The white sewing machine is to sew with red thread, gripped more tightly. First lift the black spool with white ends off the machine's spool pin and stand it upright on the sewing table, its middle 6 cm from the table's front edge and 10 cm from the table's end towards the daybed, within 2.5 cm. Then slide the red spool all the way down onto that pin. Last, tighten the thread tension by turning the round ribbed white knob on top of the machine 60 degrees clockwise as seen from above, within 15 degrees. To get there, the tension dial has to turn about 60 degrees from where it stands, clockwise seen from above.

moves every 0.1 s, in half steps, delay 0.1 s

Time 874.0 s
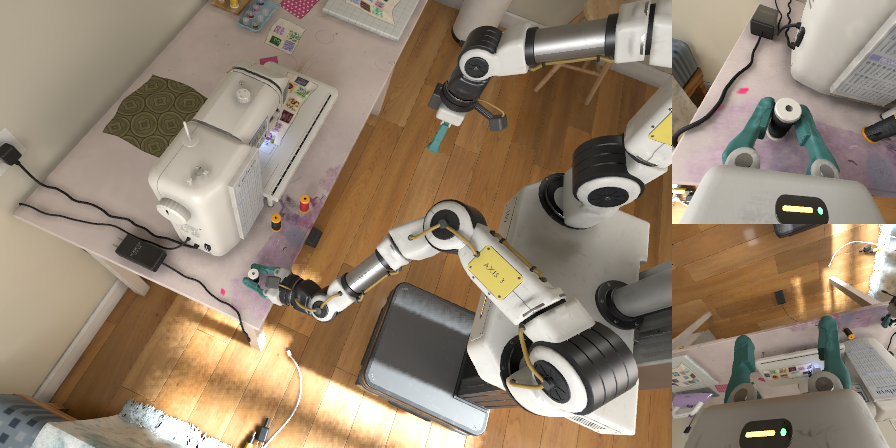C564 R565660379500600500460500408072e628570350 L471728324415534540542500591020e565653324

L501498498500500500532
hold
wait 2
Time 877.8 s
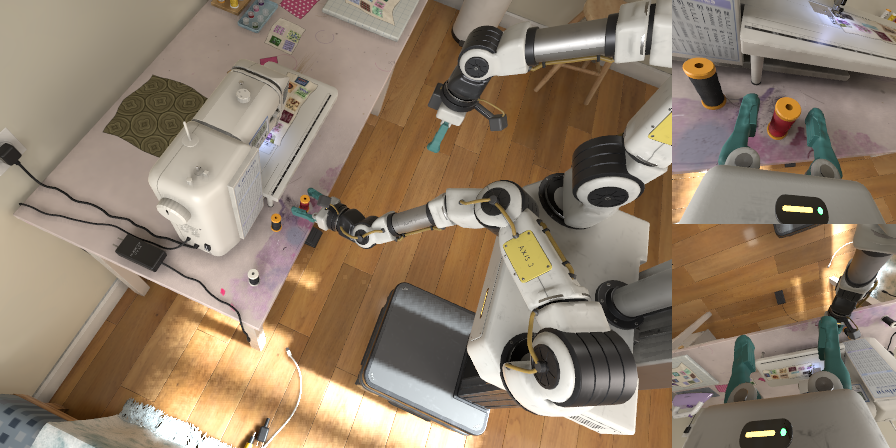C564 R566660379500600500460500408072e628570350 L499728373423534554558501582052e588650332

hold
L501498498500500500467
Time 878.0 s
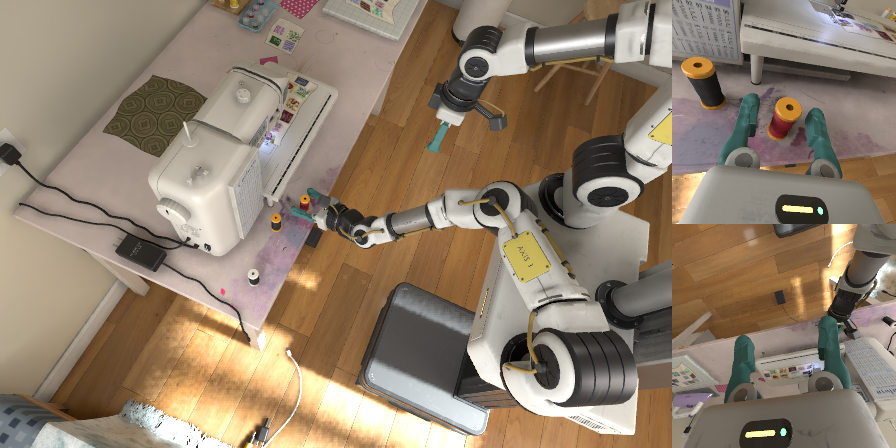C564 R566660379500600500460500408072e628570350 L499728373423534554558501582052e588650332

hold
hold
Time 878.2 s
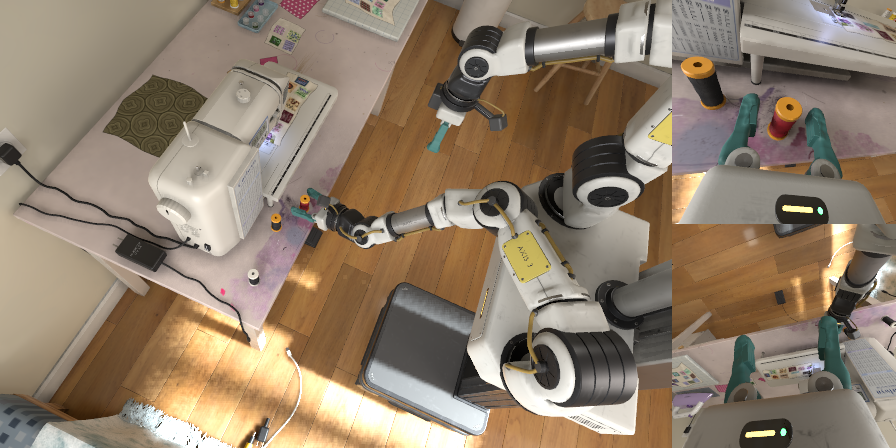C564 R566660379500600500460500408072e628570350 L499728374423534554558501582048e588650332

hold
hold
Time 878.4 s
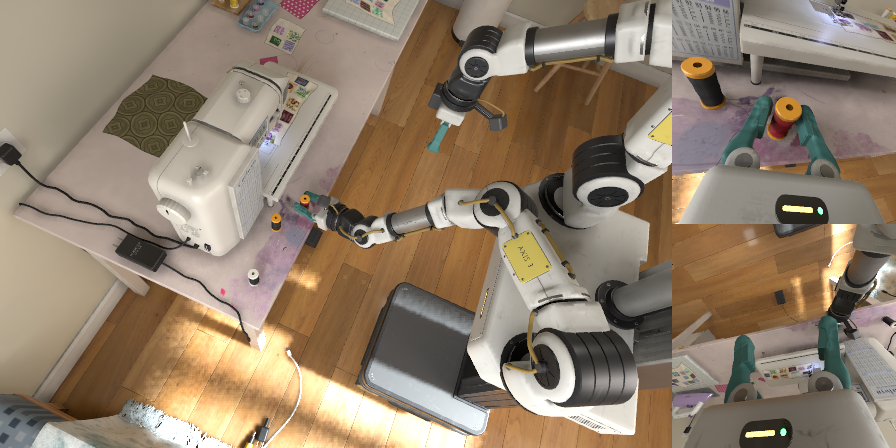C564 R566660379500600500460500408072e628570350 L499728374423534554558501582021e588650332

L501498498501500498497
L501490498
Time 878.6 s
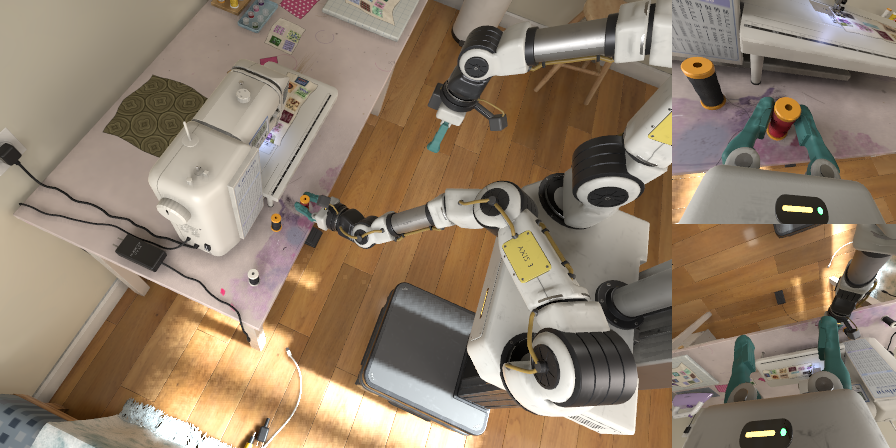C564 R566660379500600500460500408072e628570350 L499728374423535554558500582021e588650332

L499476497
L501460498
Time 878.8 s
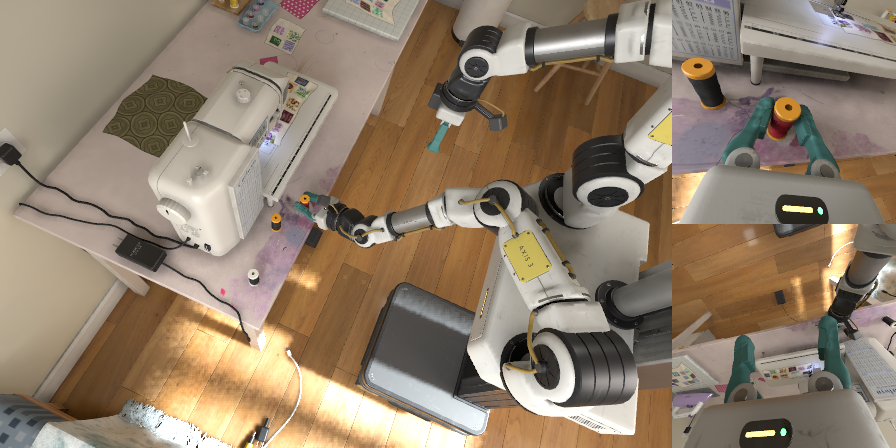C564 R565660379500600500460500408072e628570350 L499725373423535554558500582020e588648332

L501448498
L501440498
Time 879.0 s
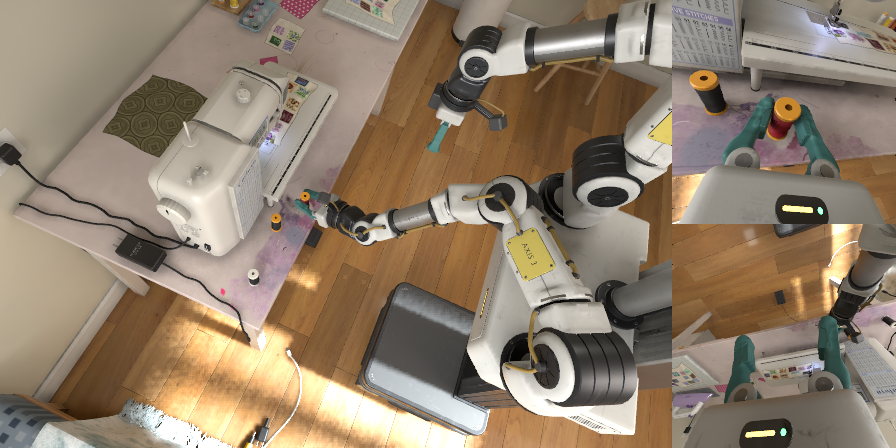C564 R565660379500600500460500408072e628570350 L499721374423535554558500582020e589644333

L499438497
L499446497e504454501
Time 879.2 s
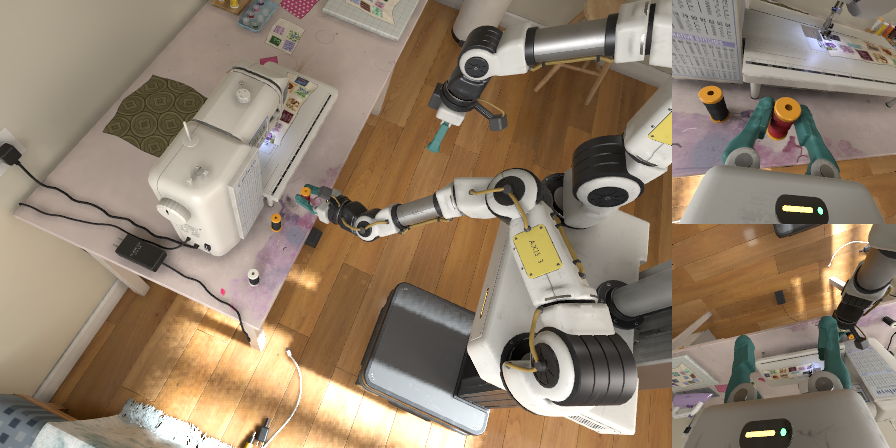C564 R566660379500600500460500408072e628570350 L499715373423535554558500582020e590639333

L501458498e503464499
L501472498e503478499
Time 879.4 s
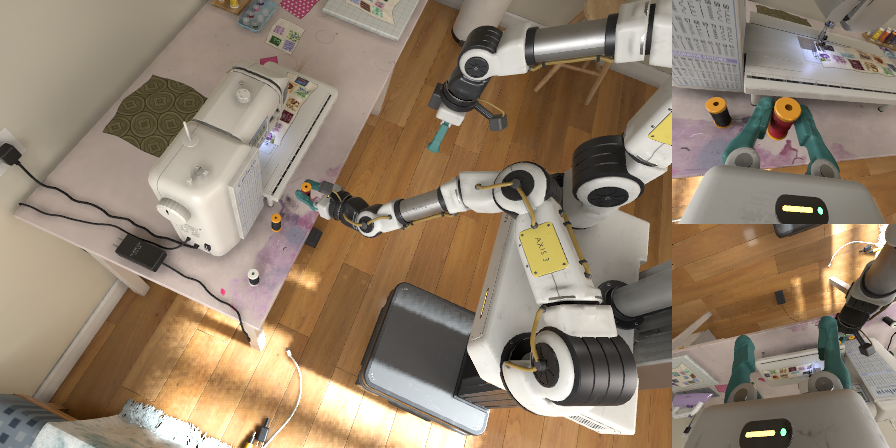C564 R566660379500600500460500408072e628570350 L499711373423535554558500582020e591635333

Le500492500
hold
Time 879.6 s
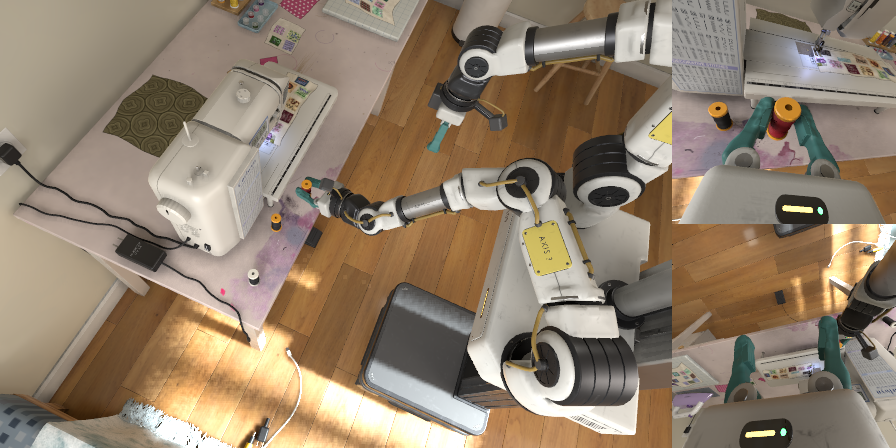C564 R566660379500600500460500408072e628569350 L499709373423535554558500582020e591633333

hold
L499478497
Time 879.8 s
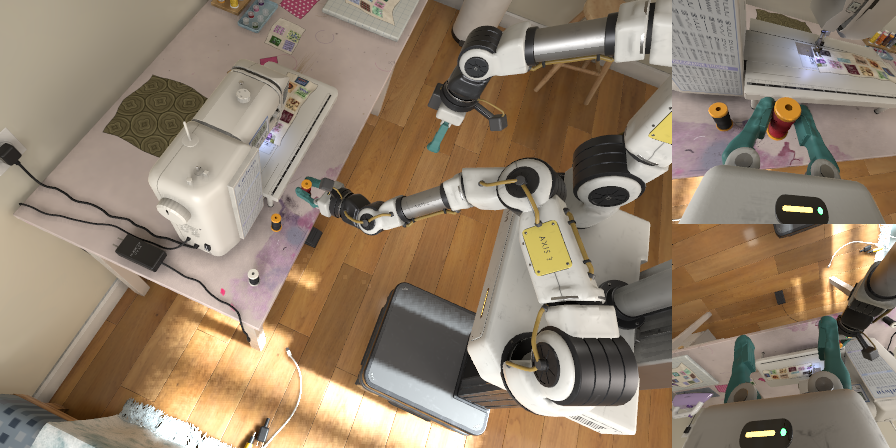C564 R566660379500600500460500408072e628569350 L499709373423535554558500582020e591633333

L499456494
L498428492
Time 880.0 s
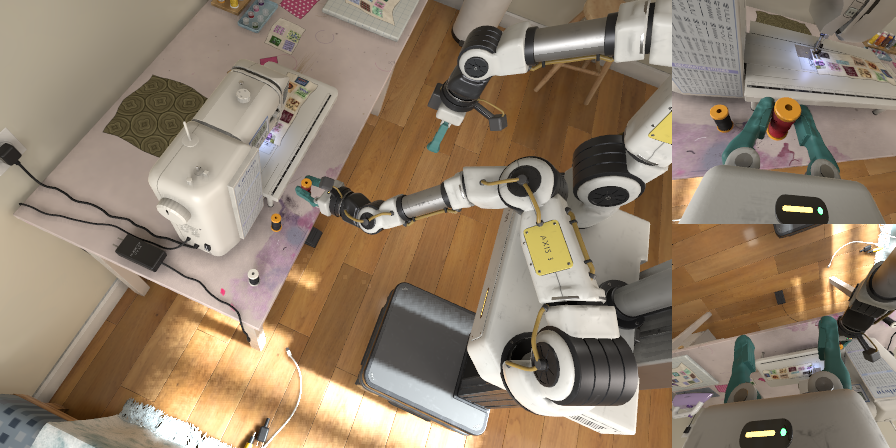C564 R565660379500600500460500408072e628569350 L499704373423535554558500582020e591630333

L497410491
L497396491
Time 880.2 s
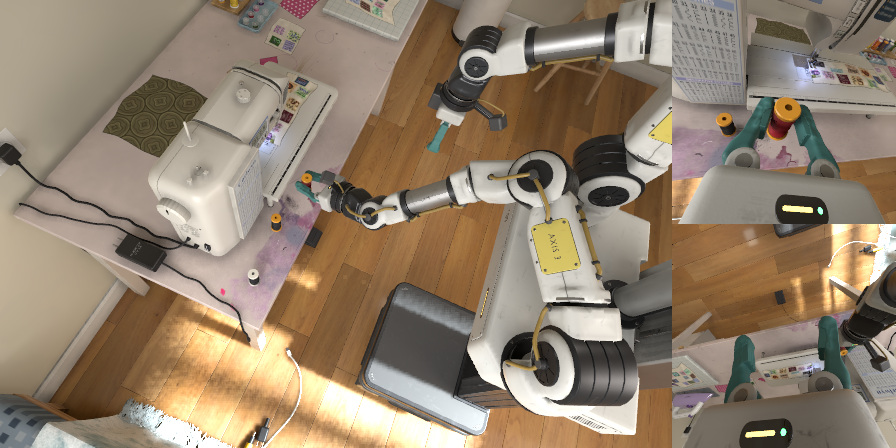C564 R566660379500600500460500408072e628569350 L498694372423535554558500582020e592623332

L498390489e508412471
L496388488e507412466
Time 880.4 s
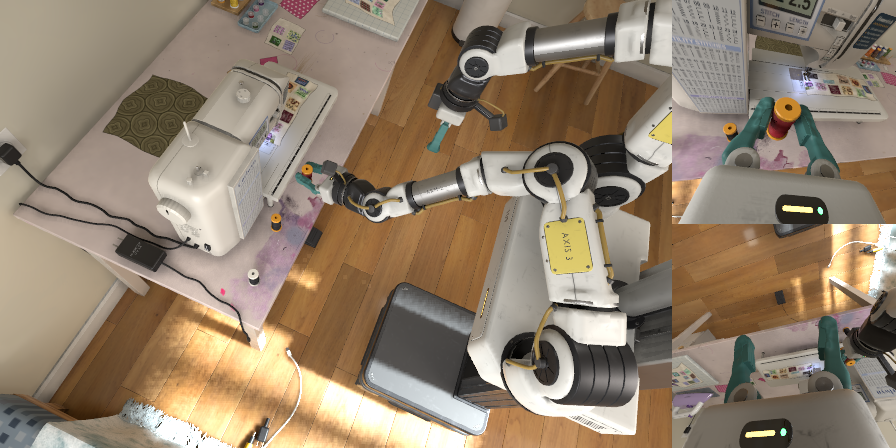C564 R566660379500600500460500408072e628570350 L498683371423535554558500582020e594614329

L496388488502498501500e507414459
L495388489
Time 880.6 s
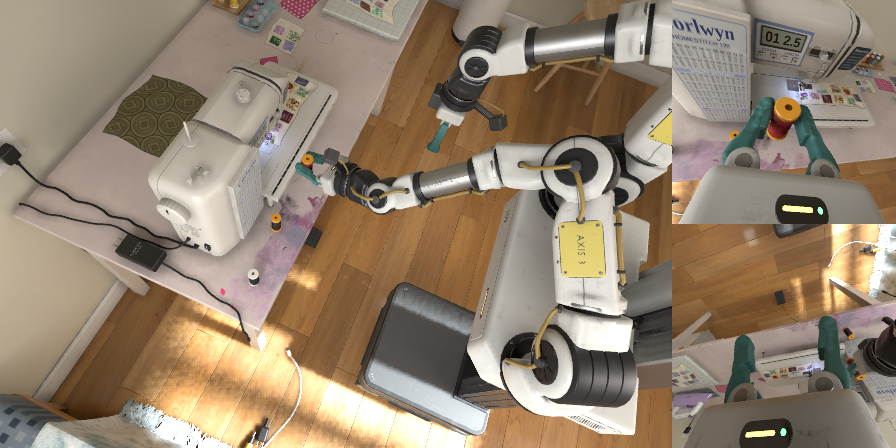C564 R565660379500600500460500408072e628570350 L498675371423534554558500582020e594605325

L494390488
L485390490
